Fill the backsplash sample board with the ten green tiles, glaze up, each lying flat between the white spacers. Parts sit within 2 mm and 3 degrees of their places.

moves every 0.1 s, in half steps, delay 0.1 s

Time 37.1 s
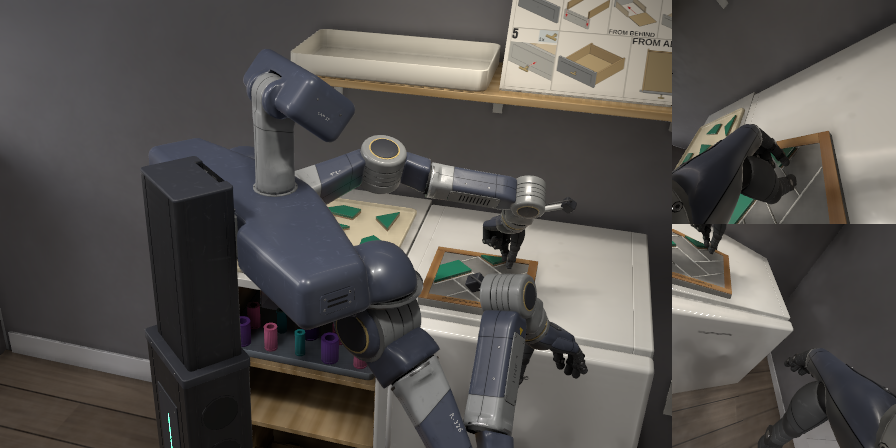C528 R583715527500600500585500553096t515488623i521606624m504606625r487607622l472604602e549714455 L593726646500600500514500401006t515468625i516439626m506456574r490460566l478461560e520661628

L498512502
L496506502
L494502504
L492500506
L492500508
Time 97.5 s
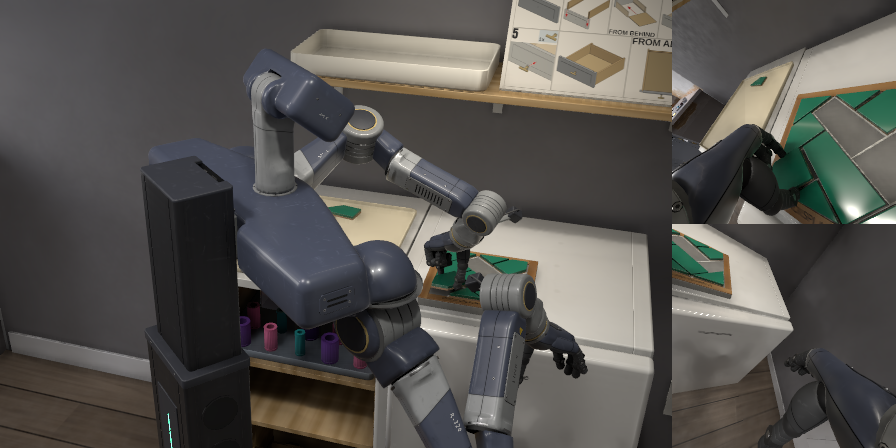C528 R583715527500600500585500553096t515488623i521606624m504606625r487607622l472604602e549714455 L559726627500600500546500411030t513484624i515424625m506455563r490457556l478458551e509649639

L496502504500498500500t502485498i502515497
L496504504
hold
L496502500
L496504500
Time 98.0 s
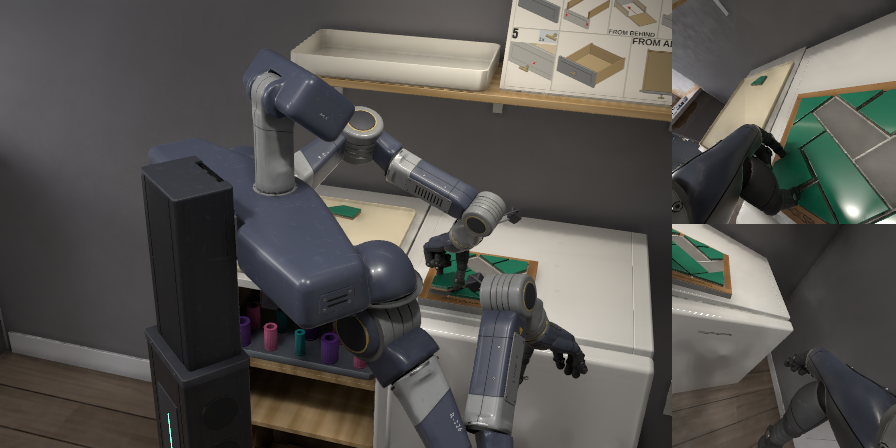C528 R583715527500600500585500553096t515488623i521606624m504606625r487607622l472604602e549714455 L558727628499600500547500412030t514484624i515425625m506455563r490457556l478458551e508650639

hold
L498502500
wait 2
L498498500
hold
Lt502485498
hold
L496500500t502491499i501509499
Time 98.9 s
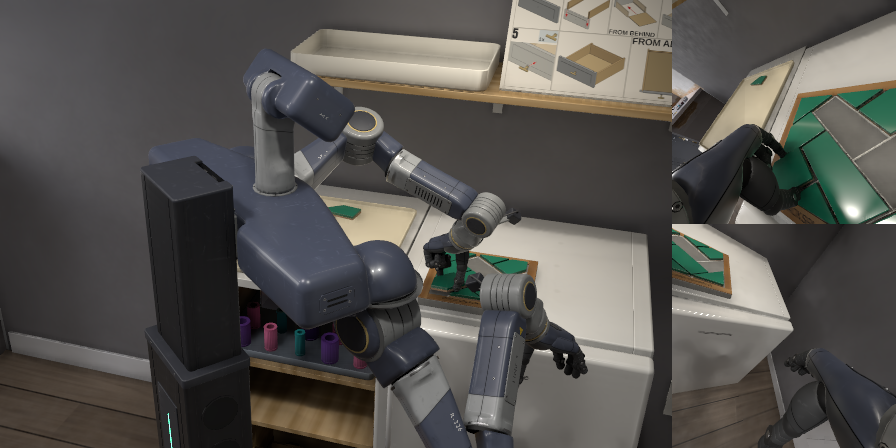C528 R583715527500600500585500553096t515488623i521606624m504606625r487607622l472604602e549714455 L558728628499600500547500412030t514485624i515425625m506455563r490457556l478458551e509650640

Lt500498500i500501500
Lt499501500i500499500
Lt499502500i500497500
Lt499503500i500496500
Lt500503500
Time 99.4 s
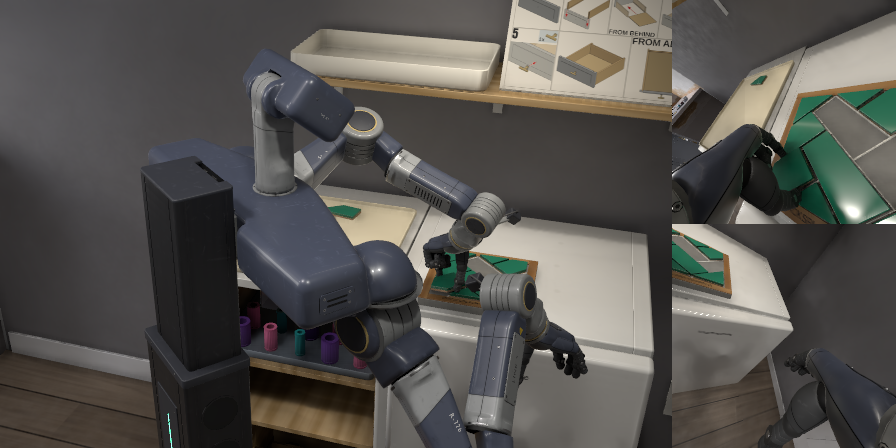C528 R583715527500600500585500553096t515488623i521606624m504606625r487607622l472604602e549714455 L558728628499600500547500412033t515487625i515423625m506455563r490457556l478458551e509650640

Lt500502500i500497500
Li500498500
L498496500i500498500
L498488500i500498500
L494480506t500503500i500496500m500501504r500501502l500501501
L485474522500506498500m500500506r500502506l501502505
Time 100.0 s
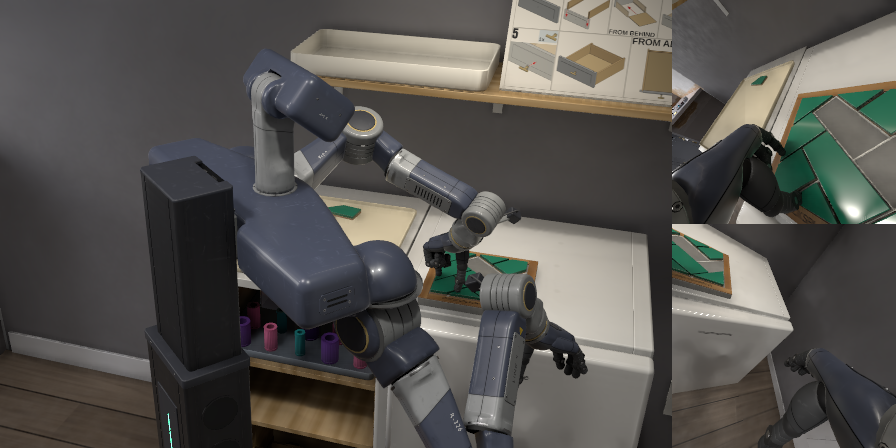C528 R583715527500600500585500553096t515488623i521606624m504606625r487607622l472604602e549714455 L558727628499600500547500412037t514489625i515419625m506455563r490457556l478458551e508650640

L473476543500510498500t501502500m500500506r500501504l500501504
L460484563500512500500t501500500m500500506r500503504l500501503e447474536
L452492579500512500500m500501505r500502504l500500502e435474540
L448496588500512500500m500501504e427480540
L447500590500512500500m500500502l501500502e423494540
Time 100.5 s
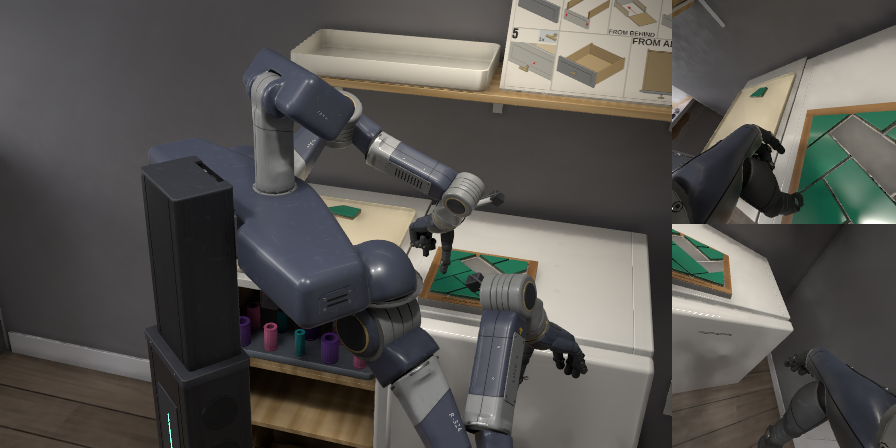C528 R583715527500600500585500553096t515488623i521606624m504606625r487607622l472604602e549714455 L551722642500600500539500408041t515491625i515416625m506456572r490461562l478461556e496644648

L447500590502512500500r500500502e415518546
L446498588502514500500r500499502l500500502e409542549
L444498588500512500500l500500502e407544541
L445500590500512500500e407544531
L447500590502512500500e414530518
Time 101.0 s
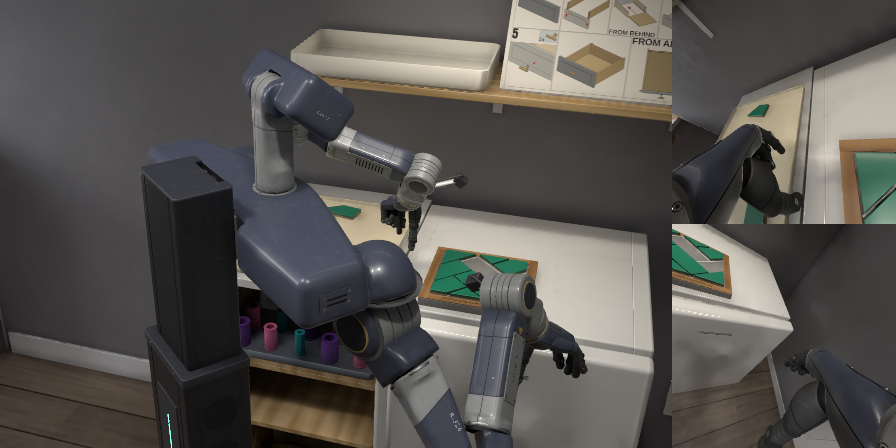C528 R583715528500600500585500553096t515488623i521606624m504606625r487607622l472604602e549714455 L536722667500600500528500404041t515491625i515416625m506456574r490460566l478461559e471649660

L448498588502512498500e418530510
L446498588502512498500e422526504
L446498588500512500500
L446498588500512500500
L446498588502512500500e446506494
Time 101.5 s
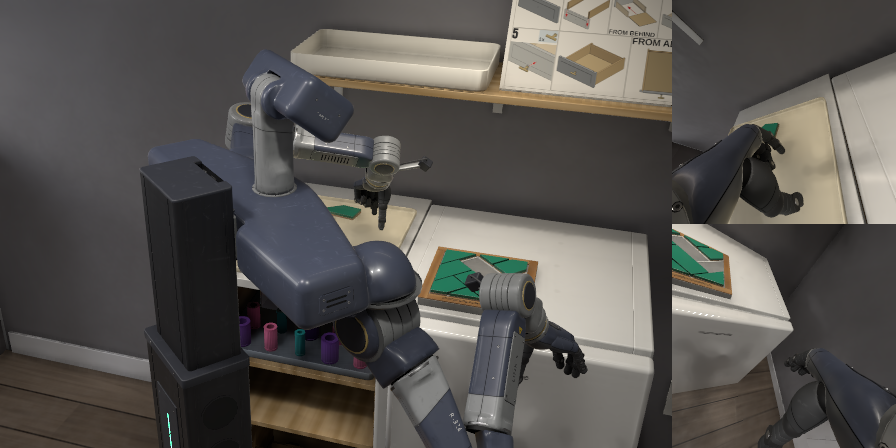C528 R583715528500600500585500553096t515488623i521606624m504606625r487607622l472604602e550714455 L522722692500600499516500401041t515491625i515416625m506456574r490460566l478461559e449656663

L446498588502514500500e452502491
L448500586502514500500e458506491
L450506583500512498500e468510493
L454512573500512498500
L464518557502512500500
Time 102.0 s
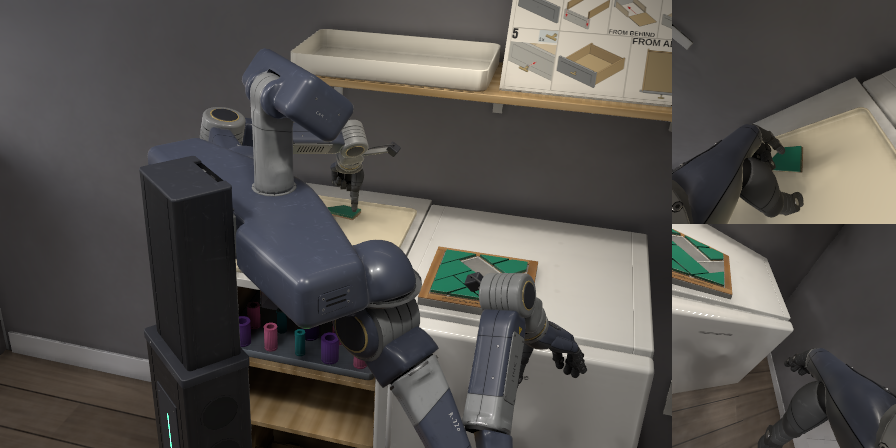C528 R583715528500600500585500553096t515488623i521606624m504606625r487607622l472604602e549714455 L508723717500600499503499400041t515491625i515416625m506456574r490460566l478461559e436658661

L475524539502512500500
L487524520502512500500
L494518506502510500500
L498508500
hold
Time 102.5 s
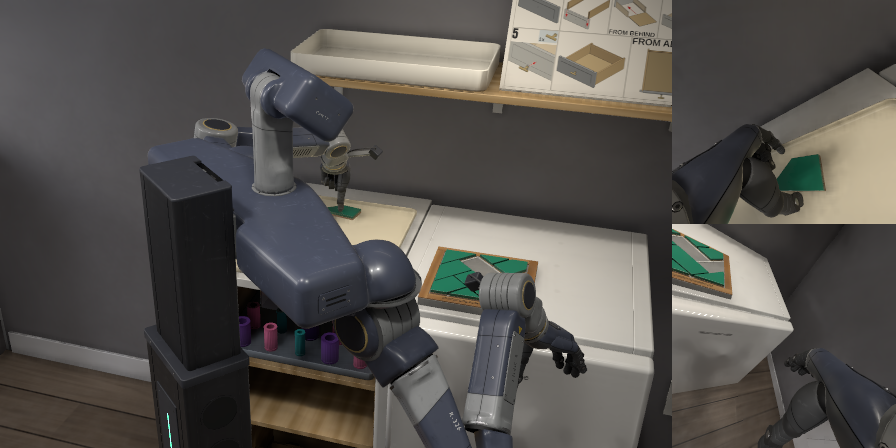C528 R583715528500600500585500553096t515488623i521606624m504606625r487607622l472604602e549714455 L502729727500600500492500400041t515491625i515416625m506456574r490460566l478461559e432664661

hold
hold
hold
L502508496
L502516494498502500500
L500520494
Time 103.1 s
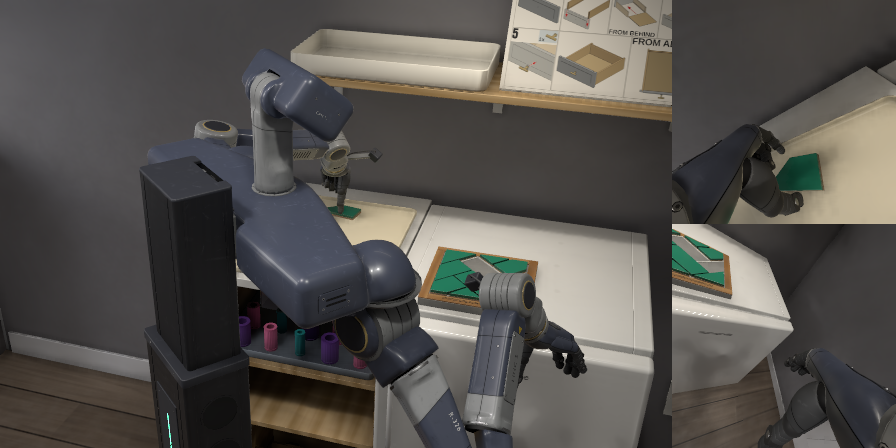C528 R583715528500600500585500553096t515488623i521606624m504606625r487607622l472604602e549714455 L503731726500600500491500400041t515491625i515416625m506456574r490460566l478461559e432664661

L500518496
L500512498
L500506498
hold
hold
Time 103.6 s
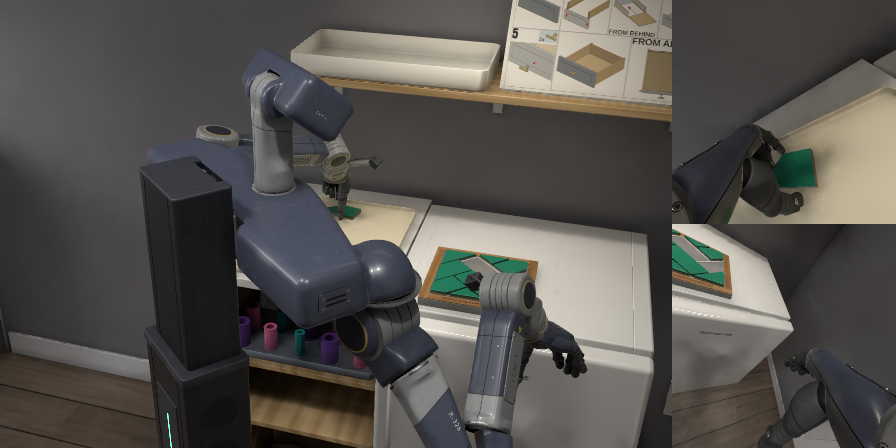C528 R583715528500600500585500553096t515488623i521606624m504606625r487607622l472604602e549714455 L503735726500600499491499400041t515491625i515416625m506456574r490460566l478461559e433667661

Lt500497500i500504500
Lt500489500i500512500
Lt500489500i500512500
Lt500495500
Li500505499r500500499
Lt501490498i501510498m500500497r500500497l501500498
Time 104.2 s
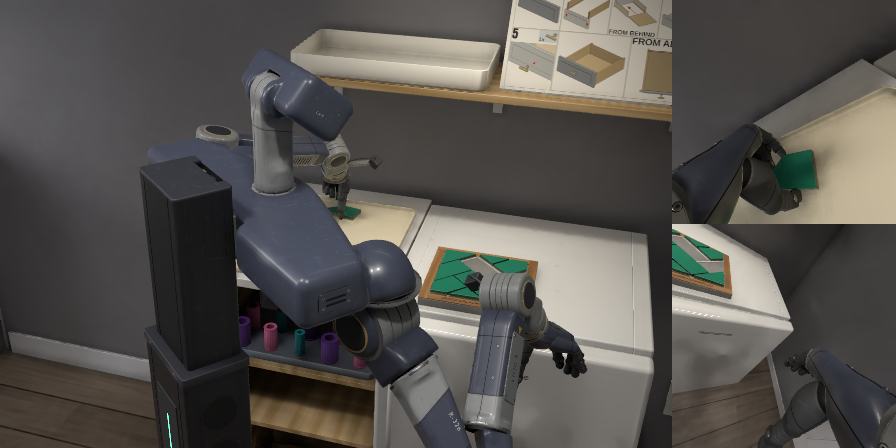C528 R583715528500600500585500553096t515488623i521606624m504606625r487607622l472604602e549714455 L503734726500600499491499400033t515487625i515422626m506456574r490460566l478461559e433667661

Lt501484497i502515497
L498490498t501484498i502514498m500500497r500500497l501499497e504490502
L498482498500502500500t501483498i502517498m500500497r500500497
L502474496502516500500m500500497l501500498
L506468492502528500500i501517497m500500497r500500497l500500498
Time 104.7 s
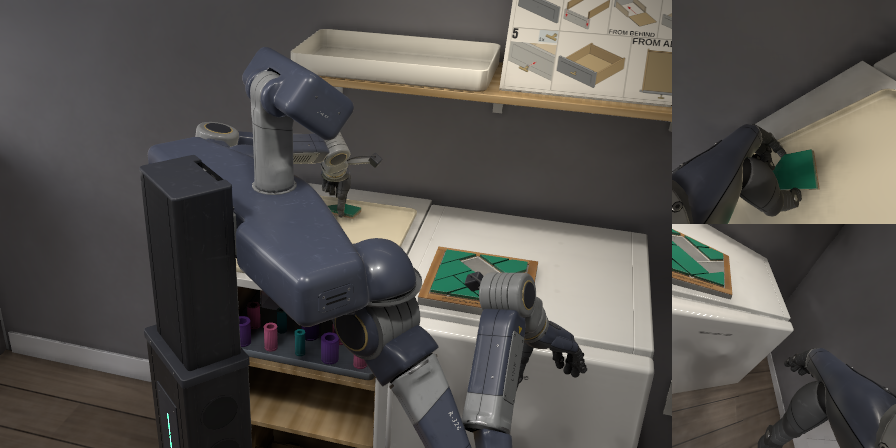C528 R583715528500600500585500553096t515488623i521606624m504606625r487607622l472604602e549713455 L503733726500600499490499400031t515486624i515423625m506456570r490460562l479460556e433665661

L515462482500534500500m500500497l500500498
L525464469500536500500
L537474459500536500500m500500497r500499497l500499498e494486496
L547482451500534498500
L556488440500534500500
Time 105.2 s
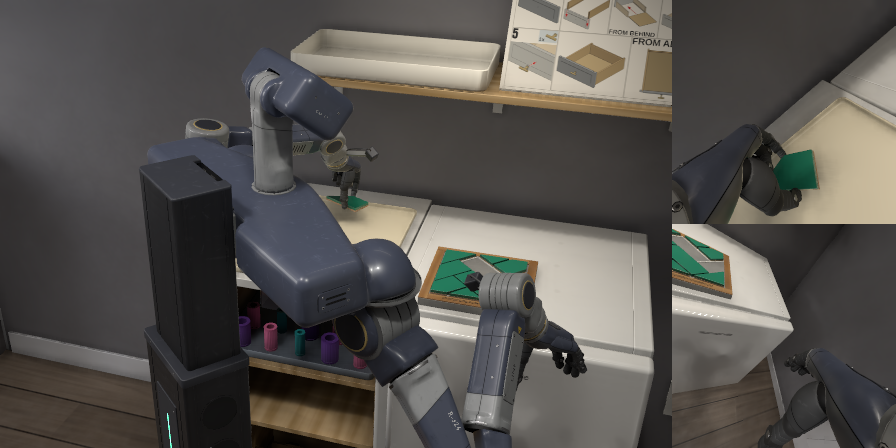C528 R583715528500600500585500553096t515488623i521606624m504606625r487607622l472604602e549714455 L508725720500600500460500408032t515486624i514423625m506456566r490460559l478459553e428662659

L562494434500534500500m500499498r500499499l500499498
L564498432498534500500e520500507
L564498432498536498500e526498509
L562498434500536500500t500483497r500499499
L562498432500534500500
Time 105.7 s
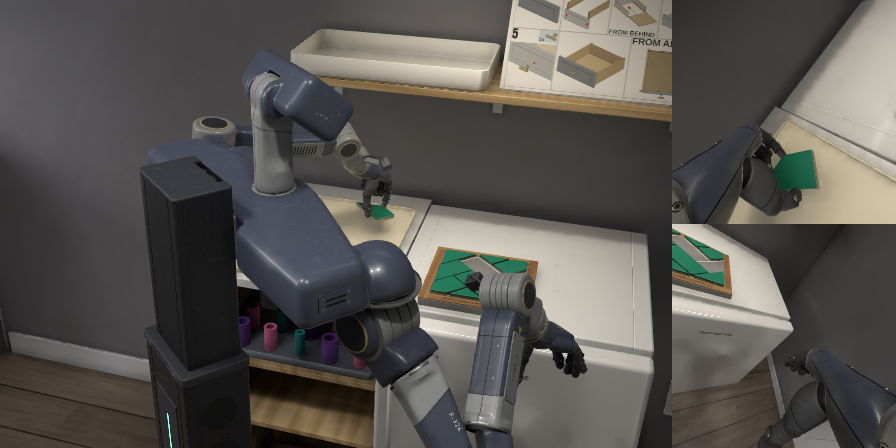C528 R583715528500600500585500553096t515488623i521606624m504606625r487607622l472604602e549714455 L525723703500600500432500427032t515486624i514424625m506455563r490458557l478458551e432662661

L564498432500534498500
L564498432500534498500e536506509
L564498432500534500500e546502511
L562498432500536500500e548508509
L562498434500536498500e548514507
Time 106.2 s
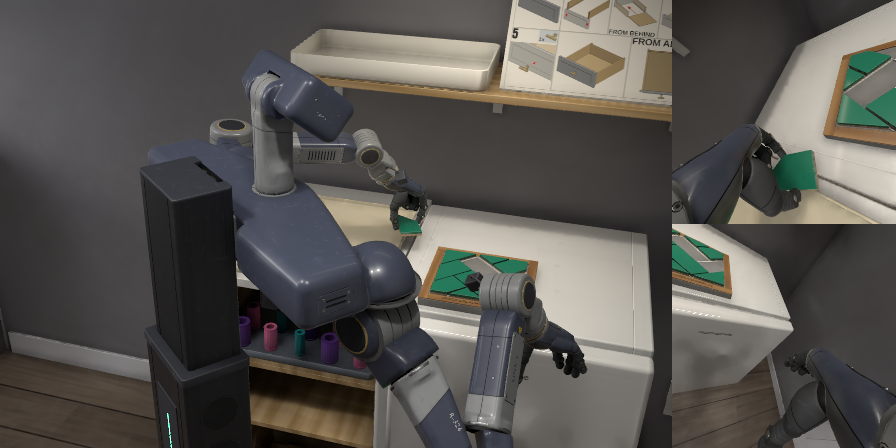C528 R583715528500600500585500553096t515488623i521606624m504606625r487607622l472604602e549714455 L543723684500600500411500453032t515486624i514424625m506455563r490458556l478458551e442665663

L562498434500534500500e554514506
L564496432500534500500e560510504
L564498432500534498500e562510502
L562498434500534498500
L562498434500534500500
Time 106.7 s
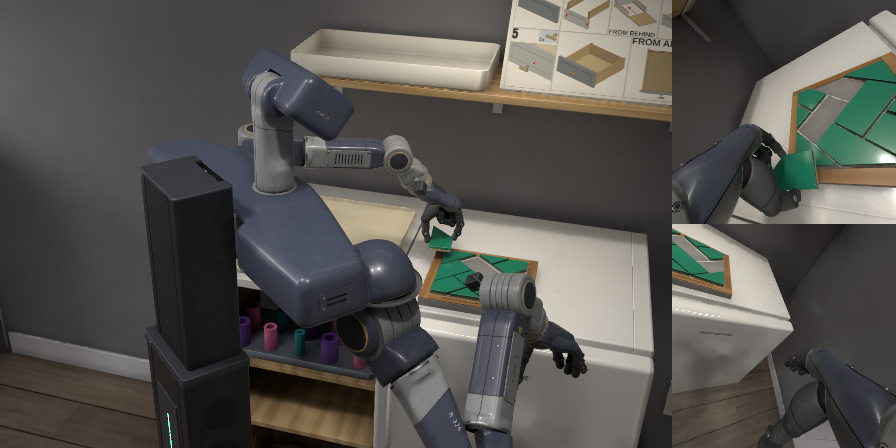C528 R583715528500600500585500553096t515488623i521606624m504606625r487607622l472604602e549714455 L561723665500600500401500486032t514486624i514424625m506455563r490458556l478458551e457667664

L562498432500536500500
L562498432500536498500e576514486
Re500500500 L562498434500534498500e576508482
L562498434500534500500e579514476
L558500438500534500500e575516472
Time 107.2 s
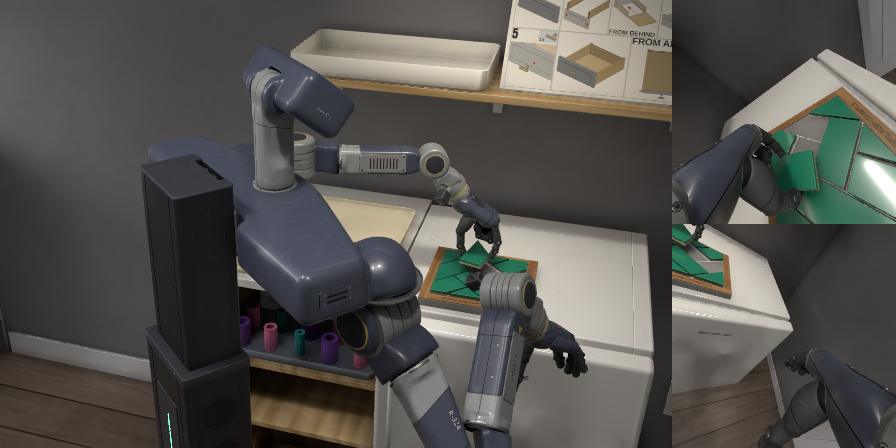C528 R583715528500600500585500553096t515488623i521606624m504606625r487607622l472604602e549713455 L579723647500600500402500520032t514486624i514424625m506455563r490458556l478458551e477671661

L552500444500534498500e567512470
L541504455500534498500
L531508463500534500500
L519510475500534500500
L510510488500532498500
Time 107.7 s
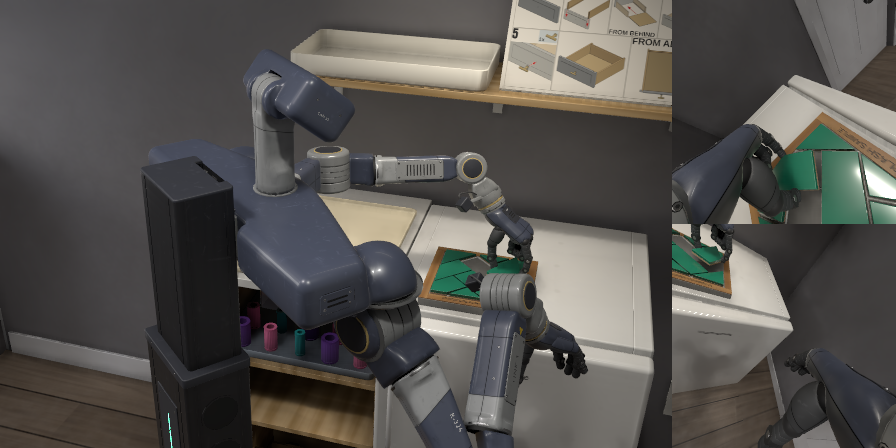C528 R583715527500600500585500553096t515488623i521606624m504606625r487607622l472604602e549714455 L593725633500600500414500551032t514486624i514424625m506455563r490458556l478458551e495676653

L502504496500520498500
L498500498
hold
L498498500
hold
L498500500
L496508500
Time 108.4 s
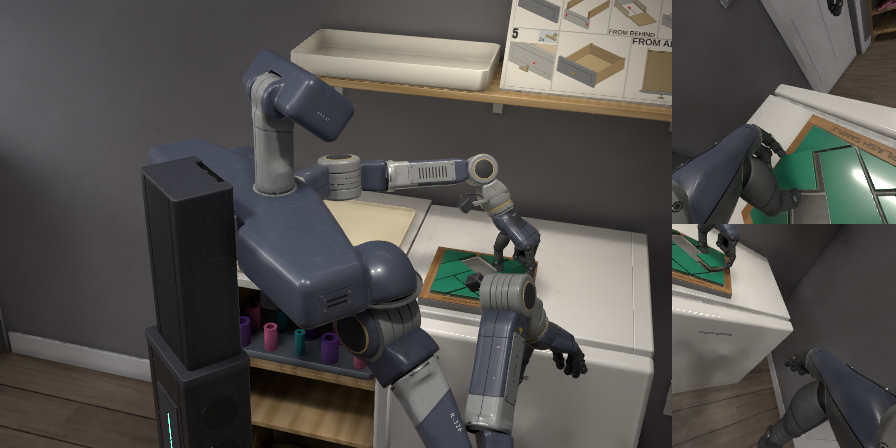C528 R583715527500600500585500553096t515488623i521606624m504606625r487607622l472604602e549714455 L595726631500600500423500564032t514486624i514424625m506455563r490458556l478458551e499678649

L496514500
L496516500
L498512500
L498506500
hold
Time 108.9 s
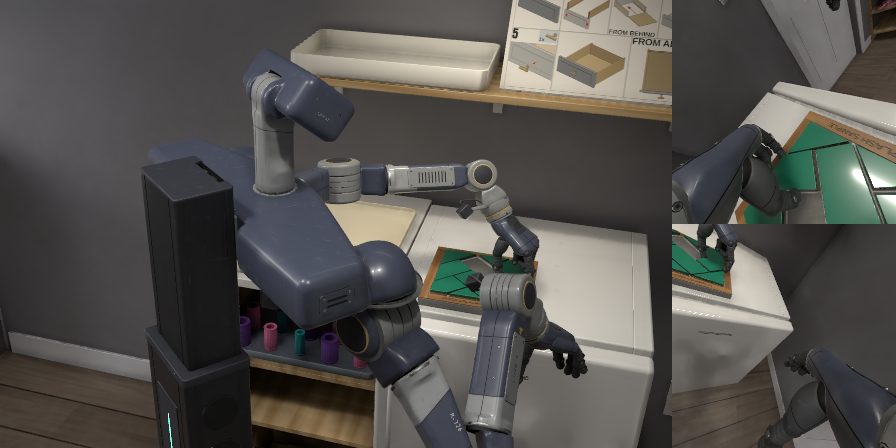C528 R583715527500600500585500553096t515488623i521606624m504606625r487607622l472604602e549714455 L595730631500600500423500564032t514486624i514424625m506455563r490458556l478458551e499680649

hold
Lt500491499i501508499
Lt500501500i500501500
Lt500501500i500498500
Lt500502500i500497500
Lt500503500i500496500
Li500496500
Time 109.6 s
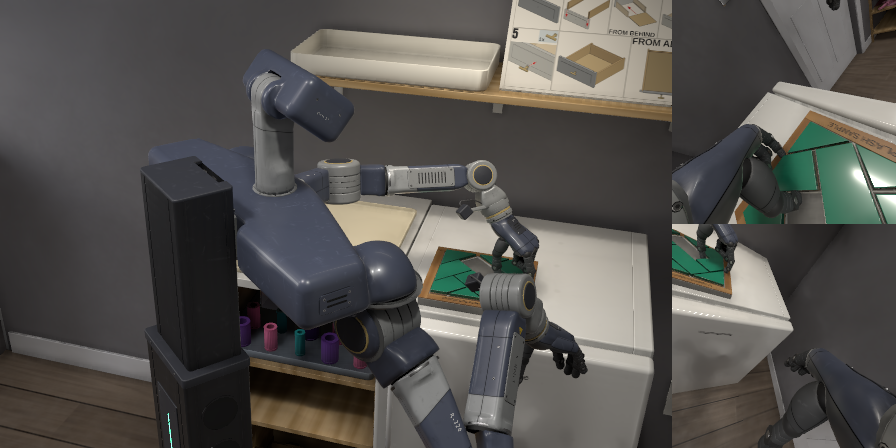C528 R583715527500600500585500553096t515488623i521606624m504606625r487607622l472604602e549714455 L594730631501600500423501564035t514489624i514422625m506455563r490458556l478458551e499680649

Lt500501500i500496500
Li500496500
L498496500i500496500
L498486500
L490472502500498500500i500497500m500501505r500502503l500501501e494478508
L476464505500492500500i500499500m500502507r500502506l501502505e477472521
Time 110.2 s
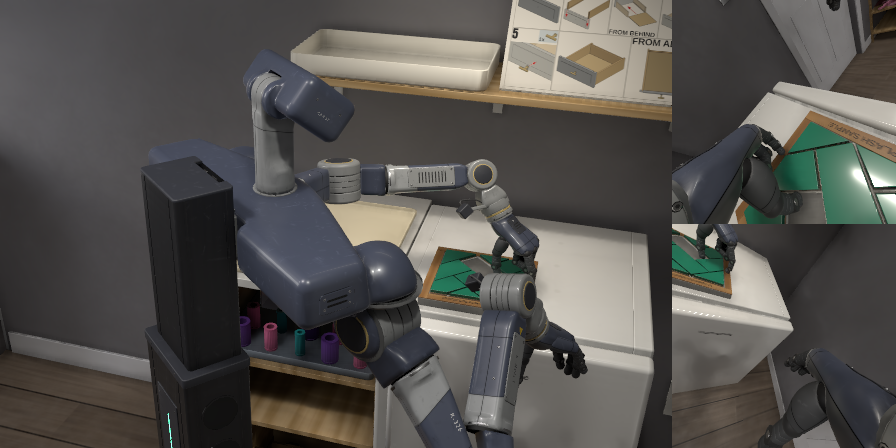C528 R583715527500600500585500553096t515488623i521606624m504606625r487607622l472604602e549714455 L595729631500600500423500564040t514491624i514417625m506455563r490458556l478458551e499679649

L454466507500488500500t501500500m500502507r500501505l500502504e453486531
L428476514500486500500t501499500i501501500m500500506r500500503l501502506e429496540
L409486521500486500500m500499504r500500502e409498543
L401494521500486500500m500499503r500500502l501500504e401500537
L399498521500486500500r500500502l500500502e397498529
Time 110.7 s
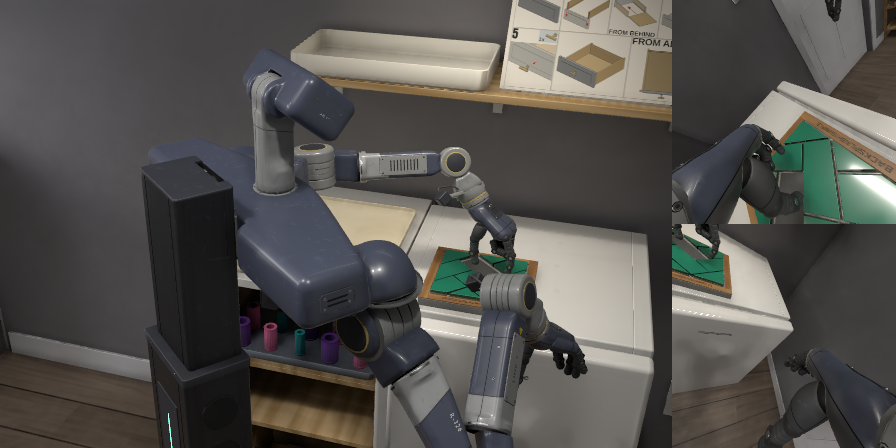C528 R583715527500600500585500553096t515488623i521606624m504606625r487607622l472604602e549714455 L580722635500600500416500555039t515490624i515416625m506457572r490459562l479461557e482675659

L399498521500486502500r500500502
L399500521500486502500r500500502
L401500519498486502500
L401500521498486502500r500500501e398500495
L399498521500486500500e396498485
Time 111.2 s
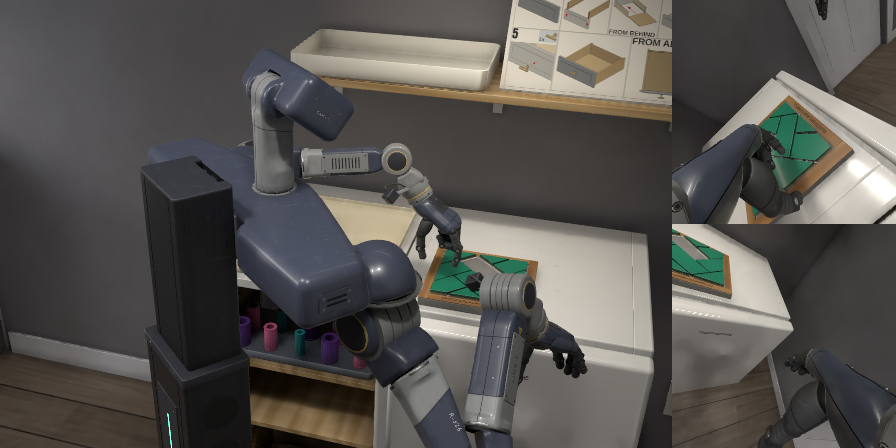C528 R583715528500600500585500553096t515488623i521606624m504606625r487607622l472604602e549714455 L552722641500600500409500542039t515490624i515416625m506456574r490459565l479461559e453676664

L399498521500486500500e397500477
L401500521500486502500
L403502521500486502500
L406506519500486502500
L418514514500486502500e421508452
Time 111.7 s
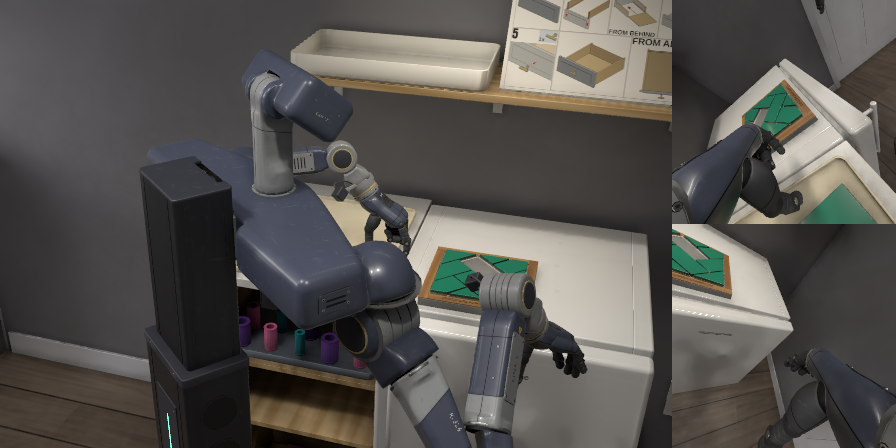C528 R583715528500600500585500553096t515488623i521606624m504606625r487607622l472604602e550714455 L524722647501600500404500529039t515490624i515416625m506456574r490460566l479461559e423677656

L436522512500486500500e439508456
L458526509500486500500
L480526505500486502500
L494518500500488502500
hold
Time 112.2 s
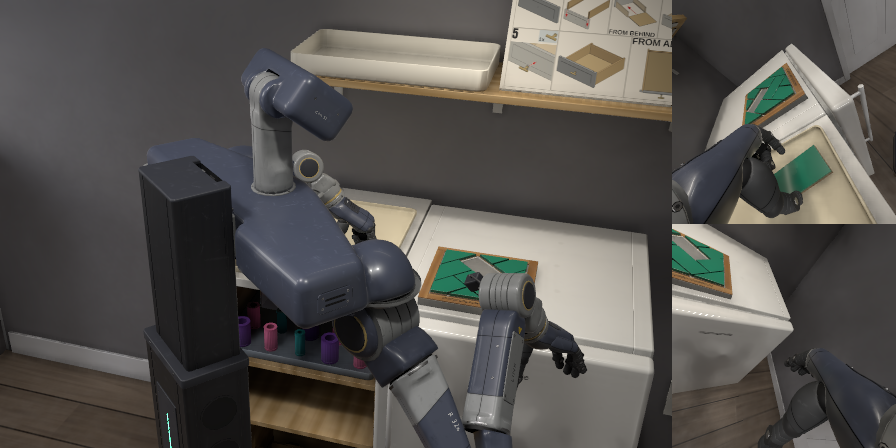C528 R583715528500600500585500553096t515488623i521606624m504606625r487607622l472604602e549714455 L509728650500600500401500516039t515490624i515416625m506456574r490460566l479461559e408680646

L498500498
hold
hold
L500508498
L500516496498500498500
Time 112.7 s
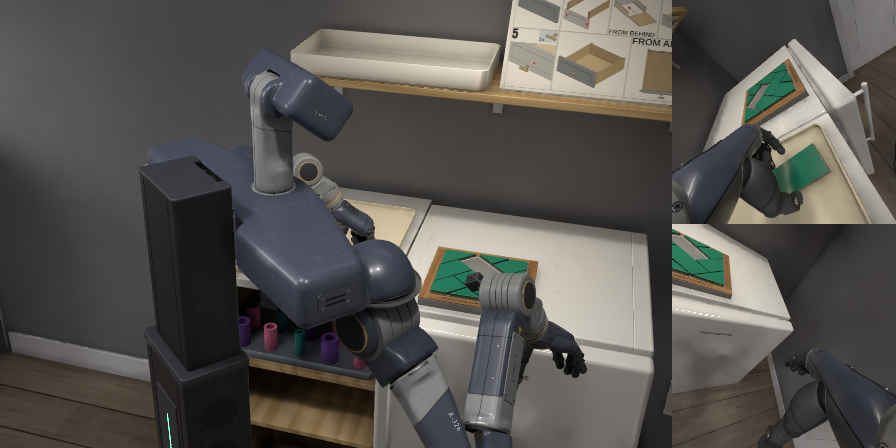C528 R583715528500600500585500553096t515488623i521606624m504606625r487607622l472604602e549714455 L509729650500600500401500513039t515490624i515416625m506456574r490460566l479461559e407680645

L500520496
L498520498500500500500
L498514500
L498506500
hold
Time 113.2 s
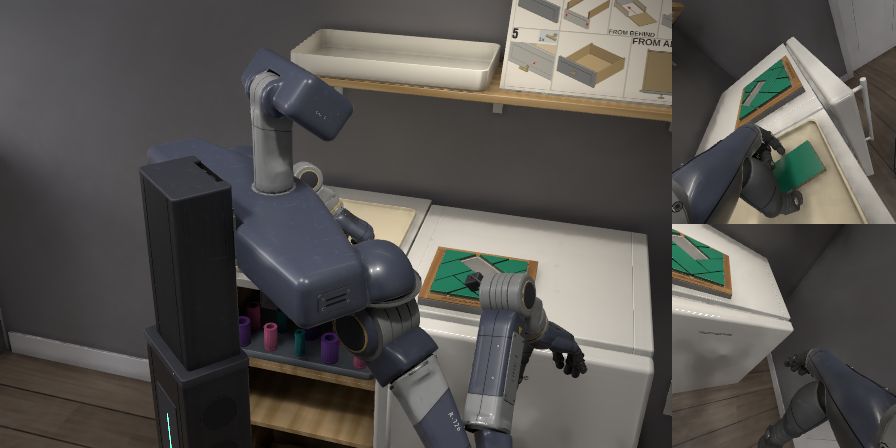C528 R583715528500600500585500553096t515488623i521606624m504606625r487607622l472604602e549714455 L509734650500600499401500513039t515490624i515416625m506456574r490460566l479461559e407684645

hold
Lt500496500i500505500
Lt500488500i500512500
Lt500488500i500512500
Lt500494500i500504500
Lt500497499i500505499
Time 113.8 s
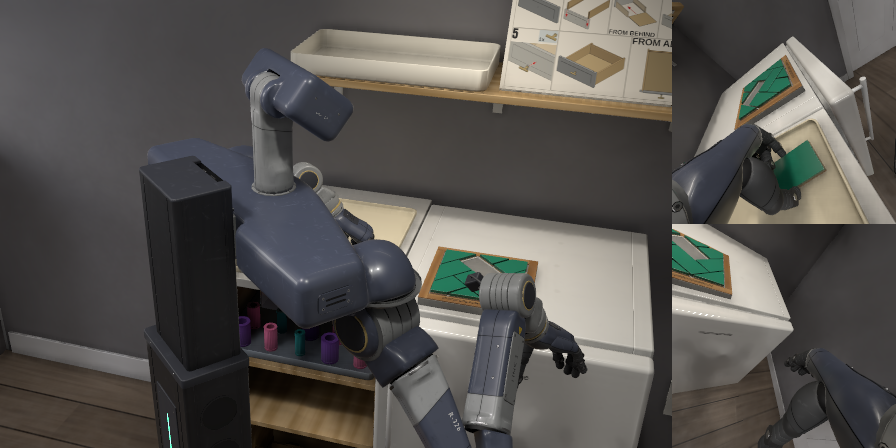C528 R583715528500600500585500553096t515488623i521606624m504606625r487607622l472604602e549714455 L509734650500600499401500513030t515484625i515423626m506456574r490460566l479461559e407684644

Lt501490498i501511498m500500497r500500497l501499498
Lt501485497i502516497
L500492498t501485498m500500497l501500497
L500484498500498500500t501483497i502516497m500500497r500500497l500500498
L504472498500492500500t501484498m500500497l500500498e502476508
L512462498500486500500m500500497r499500497l500500498
L530460497502484500500
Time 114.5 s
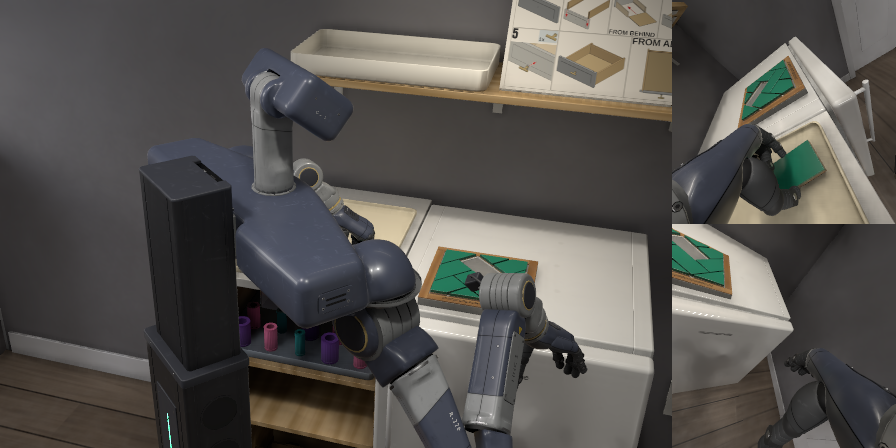C528 R583715528500600500585500553096t515488623i521606624m504606625r487607622l472604602e549713455 L510731650500600499401500510029t515484624i516424625m506456569r491460561l479460556e407681645

L550466497502482500500m500500497r500499497l500499498
L570476496500482500500
L584486496500482498500m500500497r500499498l500499498e584478552
L594492495500482498500
L600496495500482500500m500499498r499499498l500499498
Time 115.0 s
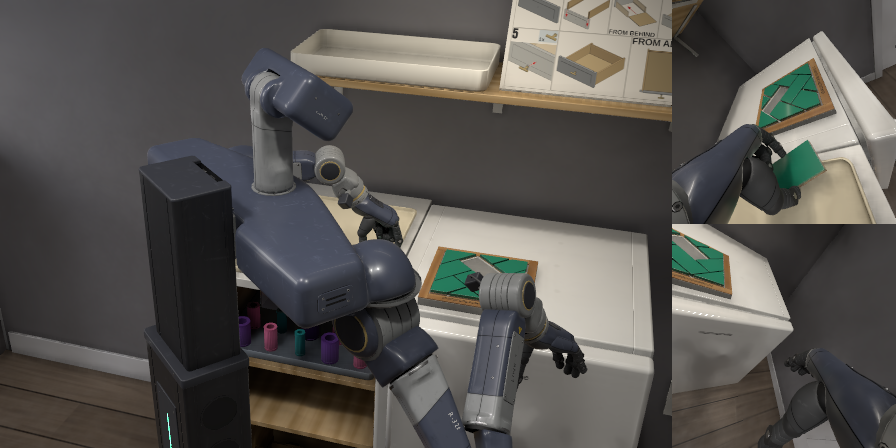C528 R583715528500600500585500553096t515488623i521606624m504606625r487607622l472604602e549714455 L526724649500600500400500494029t515484624i516424625m506456565r490459558l478459553e422674656

L602498493500484500500
L602498493500484498500e615492523
L602498495502482498500e610488515
L602498495502482498500e610492505
L598498495500482500500
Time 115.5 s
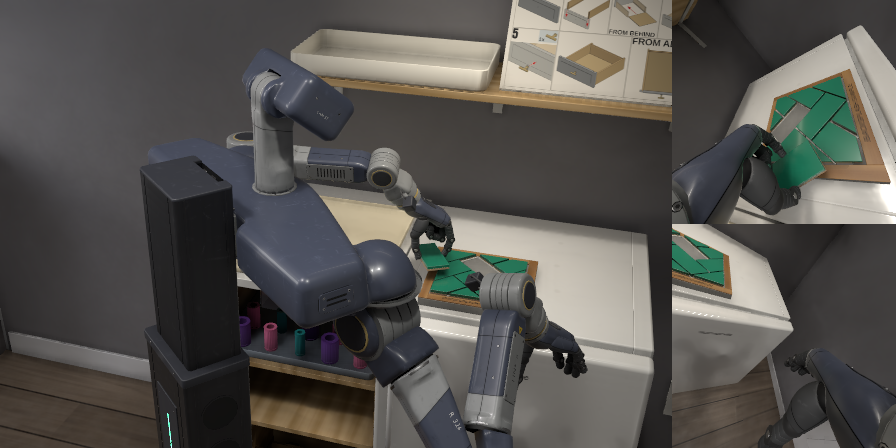C528 R583715528500600500585500553096t515488623i521606624m504606625r487607622l472604602e550714455 L554723648500600500403500477029t515484624i516424625m506455563r490458556l478458551e453671664

L592500497500482500500
L576506498502482498500
L558508498502482498500
L538510499500482500500e546496487
L520512499500484500500e532500489
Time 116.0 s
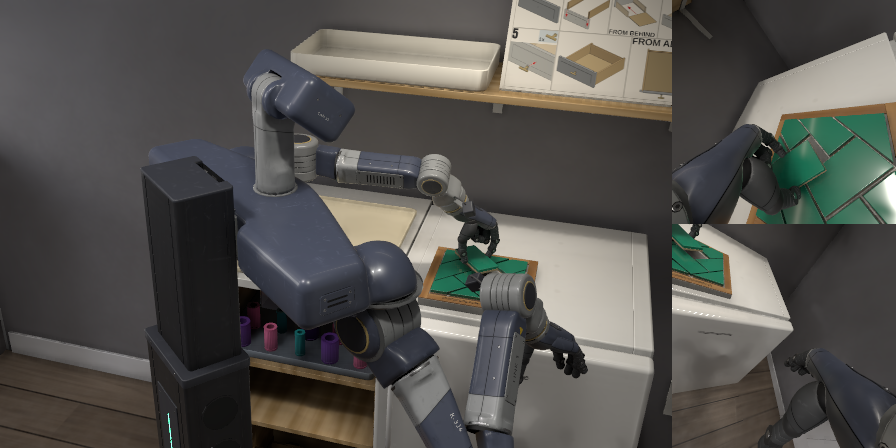C528 R583715527500600500585500553096t515488623i521606624m504606625r487607622l472604602e549714455 L578724647500600500408500461029t515484624i516424625m506455563r490458556l478458551e478672661

L506506500502490498500e512502496
hold
hold
hold
L498498500
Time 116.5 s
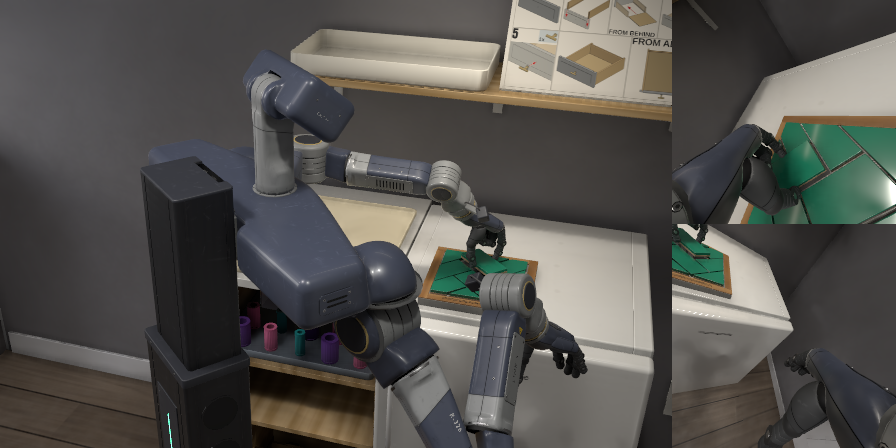C528 R583715527500600500585500553096t515488623i521606624m504606625r487607622l472604602e550714455 L581726647500600500411500454029t515484624i516424625m506455563r490458556l478458551e482671659

hold
hold
L496500500
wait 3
L498502498500498500500
L498506498
L498506498
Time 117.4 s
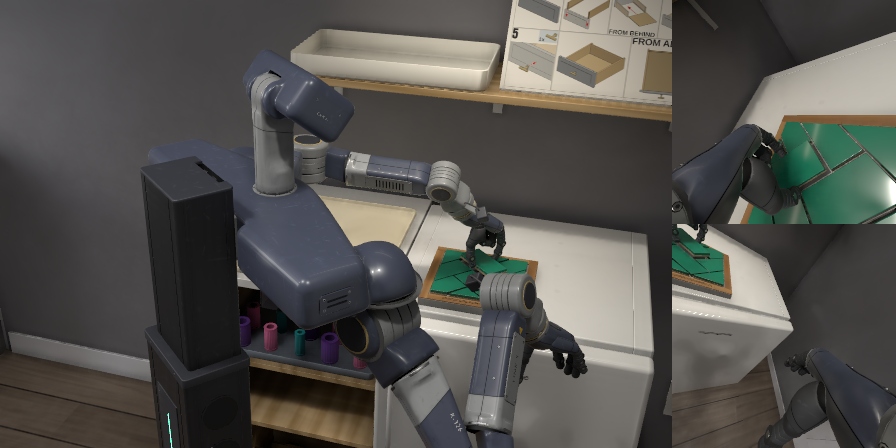C528 R583715527500600500585500553096t515488623i521606624m504606625r487607622l472604602e549714455 L581727647500600500411500454029t515484624i516424625m506455563r490458556l478458551e482672659

L500504500
hold
hold
L498500500t501488498i501512498r500499500
Lt500496500i500504500
Lt500501500i500499500r500501500
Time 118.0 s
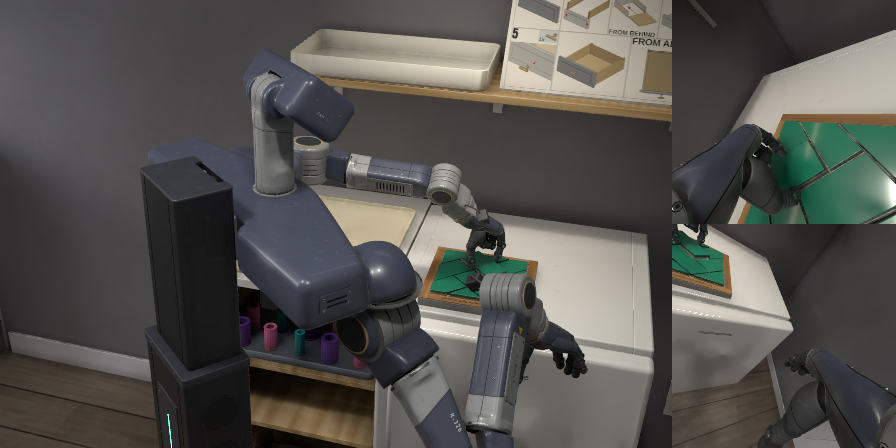C528 R583715527500600500585500553096t515488623i521606624m504606625r487607622l472604602e549714455 L581728647500600500412500453030t515484624i516424625m506455563r490458556l478458551e482672659

Lt500502500i500498500r500501500
Lt500504500i500497500
hold
Lt500504500
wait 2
L498490498t500502500
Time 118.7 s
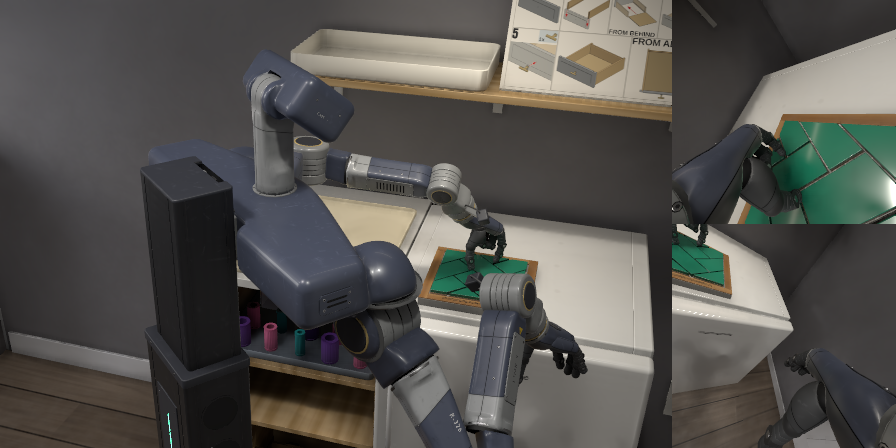C528 R583715527500600500585500553096t515488623i521606624m504606625r487607622l472604602e549714455 L581728647500600500412500453035t515488624i515420625m506455563r490458556l478458551e482672659

L498478498t500506500i500496500m500500502r500500501l500501501
L496458500500500500500t500508500i500491500m500501506r500501504
L494442498t500506500l501502505
L490424494m500500506r500501507l501501503e500456500
L480414491m500500506l501502504
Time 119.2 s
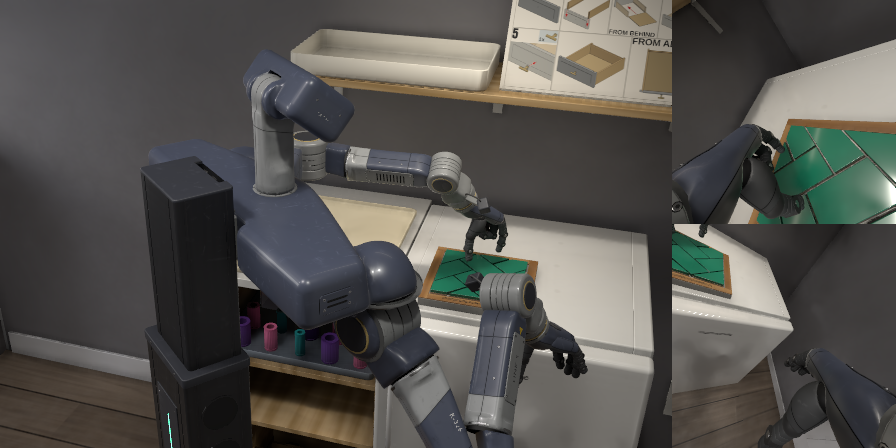C528 R583715527500600500585500553096t515488623i521606624m504606625r487607622l472604602e550714455 L581720647500600500412500453046t515495624i515412625m506456568r490459559l478460553e482669660

L459416483r500500504l501501503
L441428472r500500502
L427454466r500500502l500500502e452470509
L419482462e446480510
L427496466e452490507
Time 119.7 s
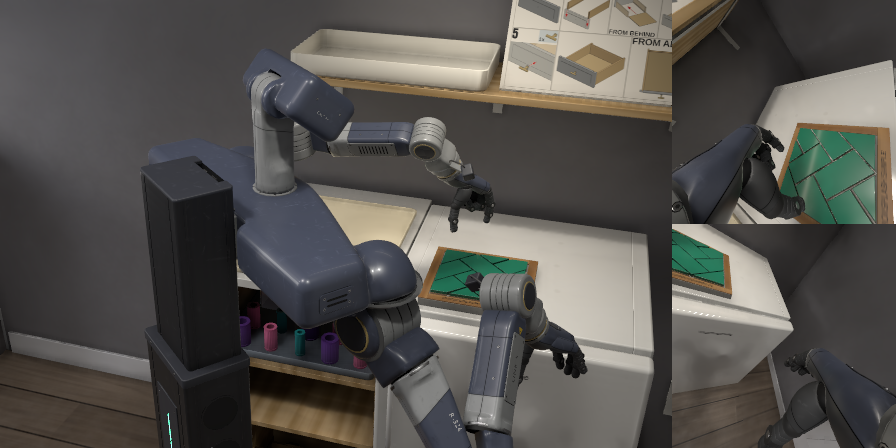C528 R583715527500600500585500553096t515488623i521606624m504606625r487607622l472604602e549714455 L568700641501600500412501453048t515496624i515411625m506456574r490460565l479461558e473658662

L441500472l500499501
L457500481
L474500487
L486500492
hold
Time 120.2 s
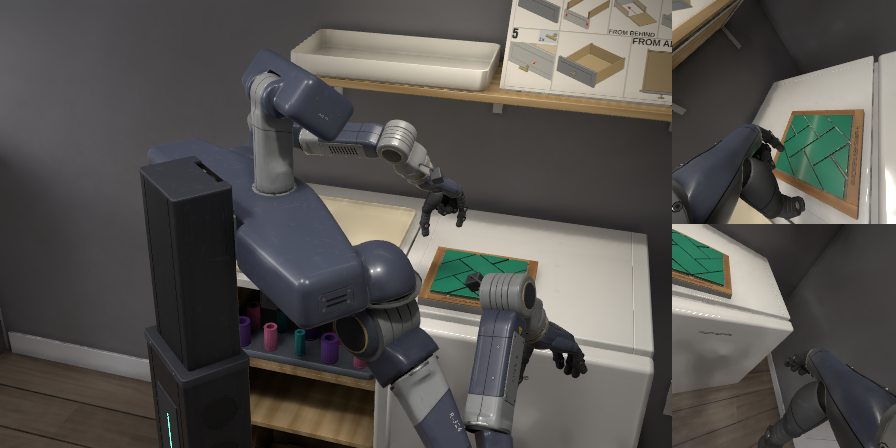C528 R583715528500600500585500553096t515488623i521606624m504606625r487607622l472604602e549714455 L554700635500600500412501453048t515496624i515411625m506456574r490460566l478461559e463656663

hold
hold
hold
hold
hold
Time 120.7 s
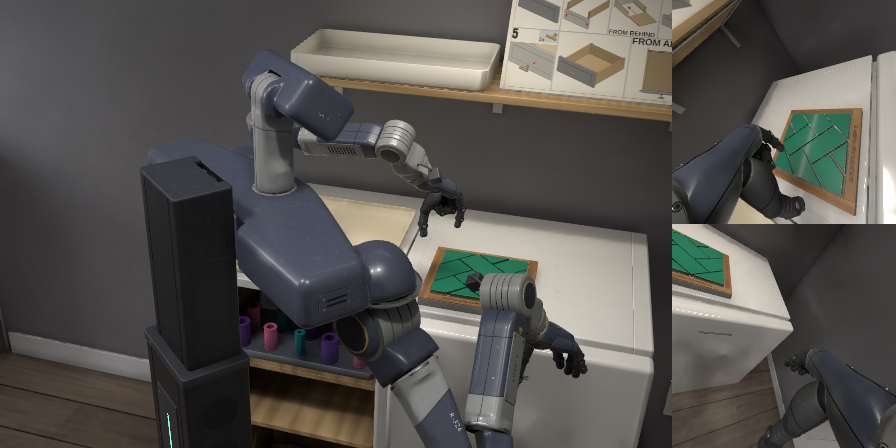C528 R583715528500600500585500553096t515488623i521606624m504606625r487607622l472604602e549714455 L554700634500600500412500453048t515496624i515411625m506456574r490460566l478461559e463657663

hold
hold
hold
hold
hold
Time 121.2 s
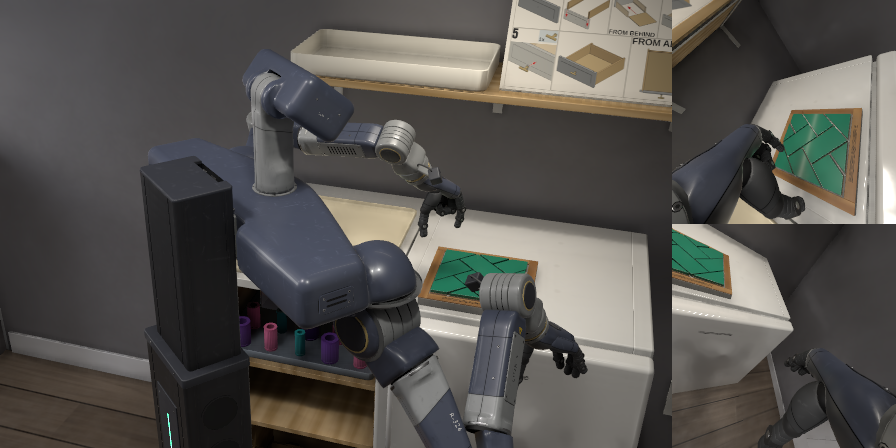C528 R583715527500600500585500553096t515488623i521606624m504606625r487607622l472604602e549714455 L554700634500600500412500453048t515496624i515411625m506456574r490460566l478461559e463657663

done
